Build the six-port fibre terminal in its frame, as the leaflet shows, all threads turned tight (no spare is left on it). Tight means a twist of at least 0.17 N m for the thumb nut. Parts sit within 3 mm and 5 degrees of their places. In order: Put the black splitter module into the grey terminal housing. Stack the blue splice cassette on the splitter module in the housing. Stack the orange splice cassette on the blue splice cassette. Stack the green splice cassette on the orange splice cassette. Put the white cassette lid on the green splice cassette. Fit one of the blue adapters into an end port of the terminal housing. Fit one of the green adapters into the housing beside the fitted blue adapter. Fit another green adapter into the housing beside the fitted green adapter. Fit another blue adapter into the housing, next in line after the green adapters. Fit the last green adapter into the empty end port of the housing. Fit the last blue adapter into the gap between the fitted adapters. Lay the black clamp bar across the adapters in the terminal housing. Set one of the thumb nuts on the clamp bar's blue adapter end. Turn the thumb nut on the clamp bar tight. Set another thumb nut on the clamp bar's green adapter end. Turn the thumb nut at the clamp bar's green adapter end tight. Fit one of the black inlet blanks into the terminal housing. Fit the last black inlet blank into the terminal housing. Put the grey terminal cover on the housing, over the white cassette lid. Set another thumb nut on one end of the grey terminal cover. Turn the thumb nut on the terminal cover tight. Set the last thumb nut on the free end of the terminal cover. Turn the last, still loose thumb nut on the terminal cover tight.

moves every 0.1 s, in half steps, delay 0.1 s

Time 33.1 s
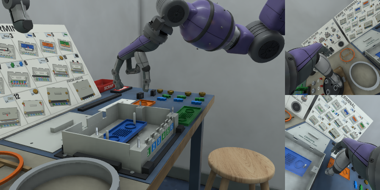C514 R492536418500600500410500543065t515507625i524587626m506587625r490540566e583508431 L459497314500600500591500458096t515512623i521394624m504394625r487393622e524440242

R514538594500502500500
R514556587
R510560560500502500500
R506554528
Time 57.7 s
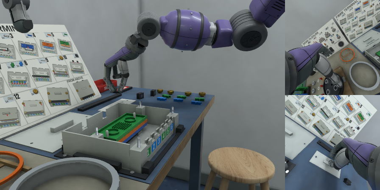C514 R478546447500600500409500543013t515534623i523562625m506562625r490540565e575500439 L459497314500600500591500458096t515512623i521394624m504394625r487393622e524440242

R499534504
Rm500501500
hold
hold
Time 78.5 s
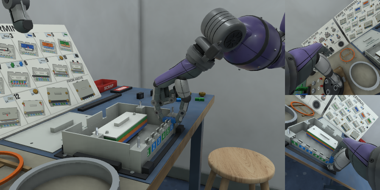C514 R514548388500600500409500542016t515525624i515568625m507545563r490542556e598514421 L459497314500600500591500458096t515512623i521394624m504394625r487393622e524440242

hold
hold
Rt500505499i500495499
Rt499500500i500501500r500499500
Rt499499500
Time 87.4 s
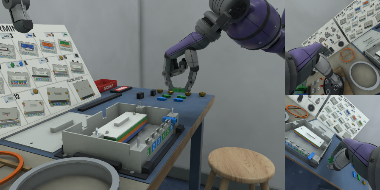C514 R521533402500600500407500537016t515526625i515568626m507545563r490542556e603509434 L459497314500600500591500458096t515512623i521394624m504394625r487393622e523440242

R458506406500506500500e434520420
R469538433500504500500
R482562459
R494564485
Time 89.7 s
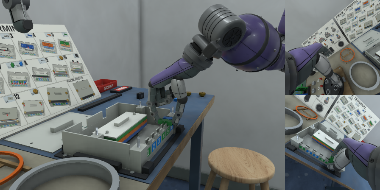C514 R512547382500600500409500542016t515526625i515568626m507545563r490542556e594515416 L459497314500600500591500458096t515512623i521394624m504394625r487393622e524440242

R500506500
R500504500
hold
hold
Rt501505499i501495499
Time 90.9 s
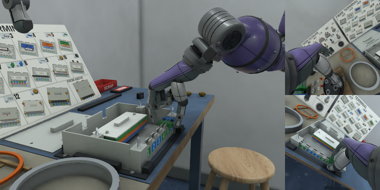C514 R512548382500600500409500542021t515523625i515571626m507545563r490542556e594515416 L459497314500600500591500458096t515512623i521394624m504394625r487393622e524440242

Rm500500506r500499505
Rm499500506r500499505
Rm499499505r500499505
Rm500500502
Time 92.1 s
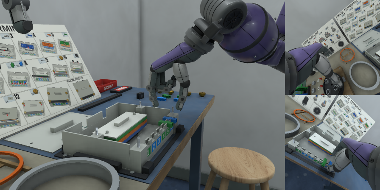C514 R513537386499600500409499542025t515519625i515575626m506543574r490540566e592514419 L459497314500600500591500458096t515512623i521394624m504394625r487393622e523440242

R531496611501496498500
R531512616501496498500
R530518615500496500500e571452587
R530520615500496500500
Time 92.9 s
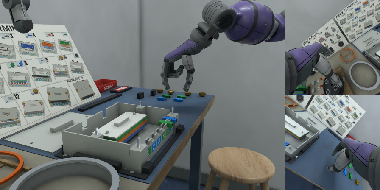C514 R524540431500600500407500537025t515519625i515575626m506543574r490540566e616497449 L459497314500600500591500458096t515512623i521394624m504394625r487393622e524440242

R530520615500496500500
R530520615500496500500
R530522612500496500500
R528528611
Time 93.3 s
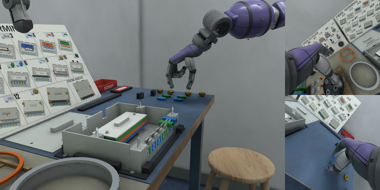C514 R530544454500600500406500534025t515519625i515575626m506543574r490540566e625483459 L459497314500600500591500458096t515512623i521394624m504394625r487393622e524440242

R525534590500498500500
R516538557
R507532526
hold
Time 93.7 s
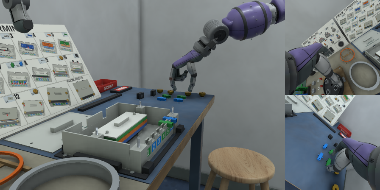C514 R534551470500600500405500532025t515519625i515575626m506543574r490540566e628476463 L459497314500600500591500458096t515512623i521394624m504394625r487393622e524440242

R500506500
hold
hold
hold
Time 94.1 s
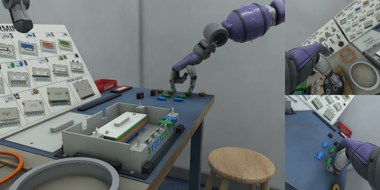C514 R534552471500600500405500532025t515519625i515575626m506543574r490540566e627477462 L459497314500600500591500458096t515512623i521394624m504394625r487393622e524440242

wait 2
Rt500498500i500501500
R498502499502498501500
R497506500
R499512502
R499512502
R500512500
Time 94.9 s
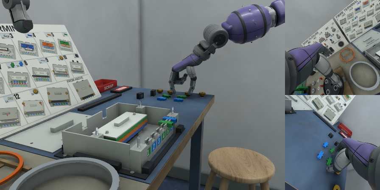C514 R534553471500600500405500532027t515518625i515576626m506543574r490540566e627478462 L459497314500600500591500458096t515512623i521394624m504394625r487393622e524440242

R500510500
R501508498
R500508500
R500508500
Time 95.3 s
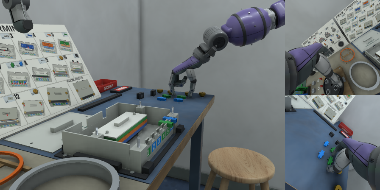C514 R534555471500600500405500532027t515518625i515576626m506543574r490540566e627479461 L459497314500600500591500458096t515512623i521394624m504394625r487393622e524440242

R500506500
R500504500
R500504500
hold
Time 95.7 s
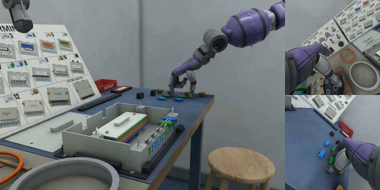C514 R534557471500600500405499532027t515517625i515575626m506543574r490540566e626480461 L459497314500600500591500458096t515512623i521394624m504394625r487393622e524440242

R500500500
Ri500501499
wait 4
R500502500i500500501
Rt500504500i500498501
R500504500t500506499i500496500
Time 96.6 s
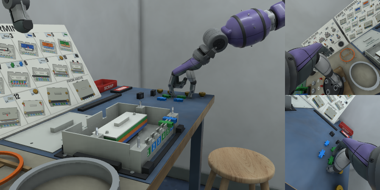C514 R534557471500600500405500532028t515517625i515577625m506544574r490540566e626480461 L459497314500600500591500458096t515512623i521394624m504394625r487393622e524440242

Rt500506500i500494500
Rt500505500i500494500
Rt500504500i500494500
Rt500506500i500493500
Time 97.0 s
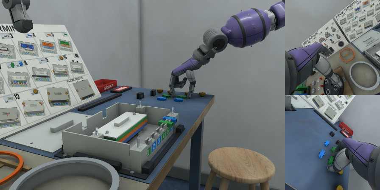C514 R534557471500600500405499532022t515521625i515572626m506543574r490540566e626480461 L459497314500600500591500458096t515512623i521394624m504394625r487393622e524440242

Ri500493500
Rt500506500i500492500
Rt501503499i501495499
Rt501507498i501491497m500500499r500500499
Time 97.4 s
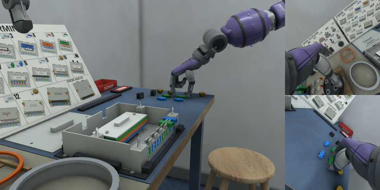C514 R533556471499600501405499532017t514525625i515569627m506543574r490540566e626480461 L459497314500600500591500458096t515512623i521394624m504394625r487393622e524440242

Rt501511497i502487496m500500497r500500497
hold
R503500500m500500497r500500497
R503486500m500500497r500500497
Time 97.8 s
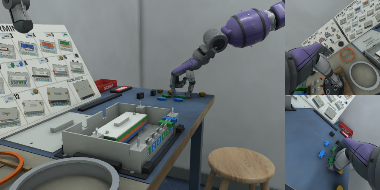C514 R534557471499600500405499532015t515525624i515567626m506544571r490540563e626480461 L459497314500600500591500458096t515512623i521394624m504394625r487393622e523440242

R500468497i501489498m500500497
R494448479m500500497r500500497
R487442456500502500500
R480446427m500500497r500501497
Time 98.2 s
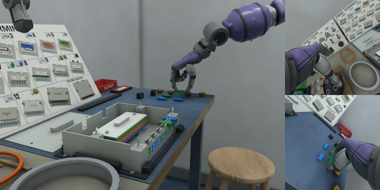C514 R533549468500600500405499532015t515525624i515567626m506544567r490540559e627477462 L459497314500600500591500458096t515512623i521394624m504394625r487393622e524440242

R475458407500502500500
R471470396500504500500i502489497m500500497r500501498
R471476393
R471480393498502499500
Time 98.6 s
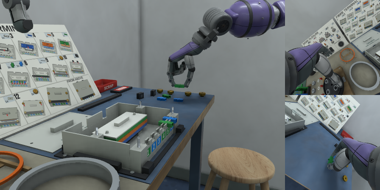C514 R528541449499600501406499534015t515525624i515567626m506544564r490541557e626483459 L459497314500600500591500458096t515512623i521394624m504394625r487393622e524440242

R471480391498502499500m500501499r500502499
R469480392500504500500
R471480393500504500500e438560446
R471478391
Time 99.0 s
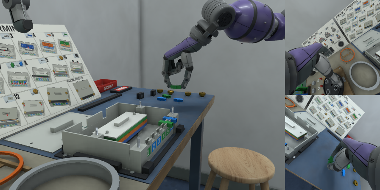C514 R522537428499600500407499536016t515525624i515567626m506545563r490543556e617497449 L459497314500600500591500458096t515512623i521394624m504394625r487393622e523440242

R471478391500502500500
R471482393
R471482393498504499500
R471482393
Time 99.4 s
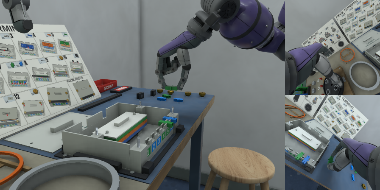C514 R517533405499600500407499538016t515525624i515567626m506545563r490543555e603508436 L459497314500600500591500458096t515512623i521394624m504394625r487393622e523440242

R471484391500504500500e425524421
R472498392
R474516399500502500500
R480544427
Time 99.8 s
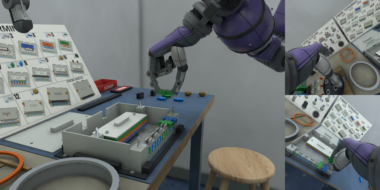C514 R511531384500600500409500540016t515525624i515567626m506545563r490543555e588513420 L459497314500600500591500458096t515512623i521394624m504394625r487393622e523440242

R489566457500502500500
R497566485
R501550496e513502503
R500524500
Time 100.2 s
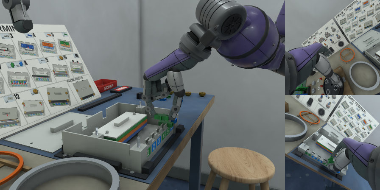C514 R509543375500600501409500542016t515525624i515567626m506545563r490543555e588515411 L459497314500600500591500458096t515512623i521394624m504394625r487393622e523440242

hold
hold
R500500503
hold
hold
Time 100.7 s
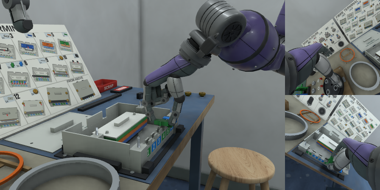C514 R509545375500600500409500541016t515525624i515567626m506545563r490543555e588515412 L459497314500600500591500458096t515512623i521394624m504394625r487393622e524440242

R500500500
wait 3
R499504502
R497506500500502500500
R499508502
R500506500
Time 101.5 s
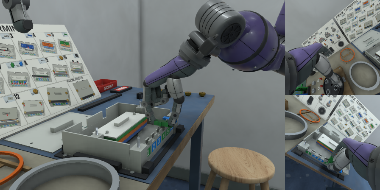C514 R509545376500600500409500542016t515525624i515567626m506545563r490543555e588515412 L459497314500600500591500458096t515512623i521394624m504394625r487393622e524440242

R500506500
R500506500
R500510500
R500512500
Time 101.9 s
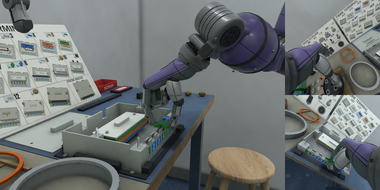C514 R509546376500600500409500542016t515525624i515567626m506545563r490543555e589515412 L459497314500600500591500458096t515512623i521394624m504394625r487393622e524440242

R500510500
hold
R500502500
hold
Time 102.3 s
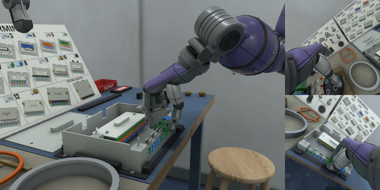C514 R509548376500600500409500542017t515524624i515567626m506545563r490543555e589515412 L459497314500600500591500458096t515512623i521394624m504394625r487393622e524440242

hold
Rt500505499i500495499
Rt500501500i500500501
Rt500499500i500501500
Rt500498500i500501500
Rt500498500i500502499
Rt500497500i500503500
Rt500496500i500505500m500499504r500498504
Rt500498500i500504500m500498507r500497506
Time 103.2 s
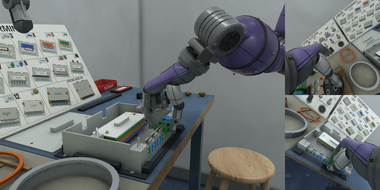C514 R509548376500600500409500542021t515522624i515570626m506545563r490543555e589515412 L459497314500600500591500458096t515512623i521394624m504394625r487393622e524440242

Rm500498507r500497507
Rm500500506r500499506
Rm500501504
R500498500m500501503
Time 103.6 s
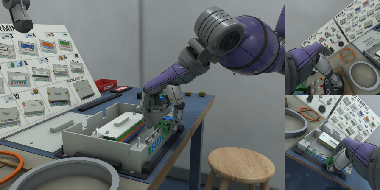C514 R509548376500600500409500542024t514520624i515574626m506543571r490540563e589515412 L459497314500600500591500458096t515512623i521394624m504394625r487393622e524440242

R500488500r500500501
R500470500r500500501
R502448510
R507430532500498500500
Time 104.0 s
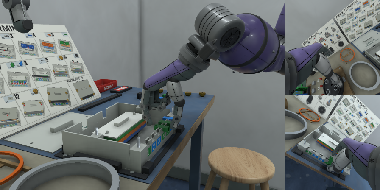C514 R509546376500600500409500542024t514520624i515574626m506543574r490540566e589515412 L459497314500600500591500458096t515512623i521394624m504394625r487393622e524440242

R515436561t500499500e502490548
R523464589500496500500e526486573
R527494605e550480585
R528510611498496499500
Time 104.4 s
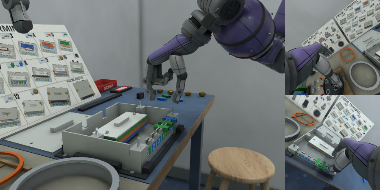C514 R511534386499600500409499541025t514519624i515574626m506543574r490540566e590514420 L459497314500600500591500458096t515512623i521394624m504394625r487393622e524440242

R527516612500496500500
R528520611501496498500
R528520611500496500500
R528520608
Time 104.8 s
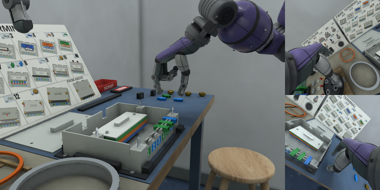C514 R517537409500600500408500538025t514519624i515574626m506543574r490540566e603507437 L459497314500600500591500458096t515512623i521394624m504394625r487393622e524440242

R528520611500498500500e561440571
R528520608500496500500
R528520611500496500500
R528522611500496500500
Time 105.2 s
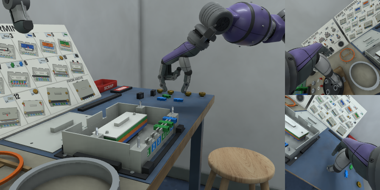C514 R522541431500600500407500536025t514519624i515574626m506543574r490540566e616496451 L459497314500600500591500458096t515512623i521394624m504394625r487393622e524440242

R527524605
R526528607500496500500
R521532585
R512536554
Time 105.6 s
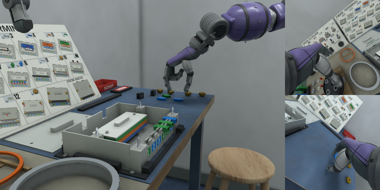C514 R528546453500600500406500533025t514519624i515574626m506543574r490540566e624483459 L459497314500600500591500458096t515512623i521394624m504394625r487393622e524440242

R507532524
R502518507
hold
R501502498
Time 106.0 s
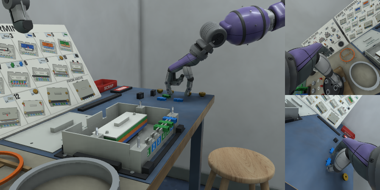C514 R529552461500600499405500532025t514519624i515574626m506543574r490540566e624482460 L459497314500600500591500458096t515512623i521394624m504394625r487393622e524440242

hold
hold
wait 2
Rt501498500i500502500
R500504500
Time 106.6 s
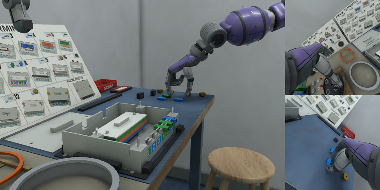C514 R530552461500600500405500533025t514519624i515575626m506543574r490540566e625482460 L459497314500600500591500458096t515512623i521394624m504394625r487393622e524440242

R500506500
R500510500
R500512500
R500512500
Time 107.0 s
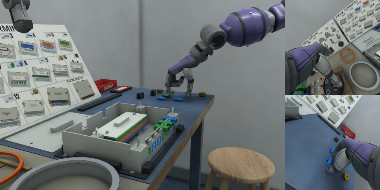C514 R530554461500600500405500533028t515517624i515576626m506544574r490540566e624483459 L459497314500600500591500458096t515512623i521394624m504394625r487393622e524440242

R500510500
R500510500
R500508500
R500506500
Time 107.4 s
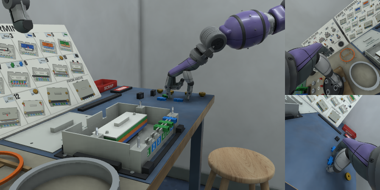C514 R530556461500600500405500532028t515517624i515576626m506544574r490540566e624484459 L459497314500600500591500458096t515512623i521394624m504394625r487393622e524440242

R500506500
R500506500
hold
hold
R500500500
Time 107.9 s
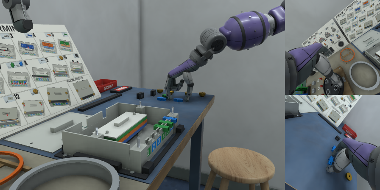C514 R529557461500600500405500533028t515517624i515576626m506544574r490540566e624485458 L459497314500600500591500458096t515512623i521394624m504394625r487393622e524440242

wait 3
Ri500501499
hold
hold
R500502500
Rt500504500i500497501
R500502500t500505500i500496501
Ri500496500
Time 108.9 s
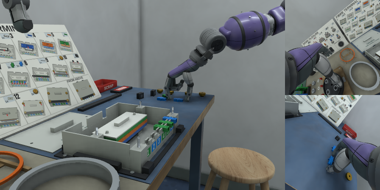C514 R529557461500600500405500533028t515517624i515577625m506544574r490540566e624485458 L459497314500600500591500458096t515512623i521394624m504394625r487393622e524440242

Rt500505500i500494500
Rt500504500
Rt499504500i500495500
Rt499504500i500493500
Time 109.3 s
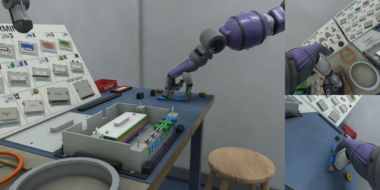C514 R529557461500600500405500532020t515523625i515573626m506544574r490540566e624485458 L459497314500600500591500458096t515512623i521394624m504394625r487393622e524440242

Rt500504500i500493500
Rt500505500i500492500
Rt501503499i501494498
Rt501507498i502489497m500500498r500500498
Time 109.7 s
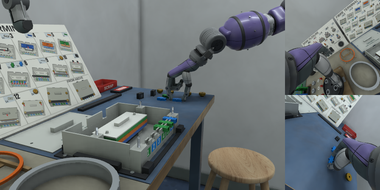C514 R529556461499600500405500532016t515527625i514571627m506544574r490540566e624485458 L459497314500600500591500458096t515512623i521394624m504394625r487393622e524440242

Rt501510497i502488497m500500497r500500497
R501500498m500500497r500500497
R501486498m500500497r500500497
R499470492t500509498m500500497r500500497
